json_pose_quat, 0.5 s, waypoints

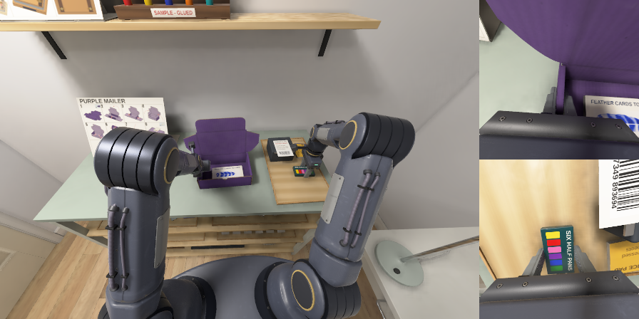R 497 -385 863, 0 0 -100, 99 -13 0, 54. L 570 114 867, 59 -2 -81, -3 -100 0, 9. Base. Camera 51 -11 1471, 67 -8 -74, -12 -99 0
{"right": {"position": [0.497, -0.385, 0.863], "rotation": [0.001, -0.751, -0.660, -0.001], "gripper": 0.054}, "left": {"position": [0.570, 0.114, 0.867], "rotation": [0.005, 0.951, -0.012, 0.308], "gripper": 0.009}, "base": [0.000, 0.000, 0.000]}

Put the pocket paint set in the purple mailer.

{"right": {"position": [0.494, -0.384, 0.938], "rotation": [0.002, -0.754, -0.657, -0.003], "gripper": 0.051}, "left": {"position": [0.570, 0.113, 0.864], "rotation": [0.004, 0.951, -0.011, 0.310], "gripper": 0.006}}
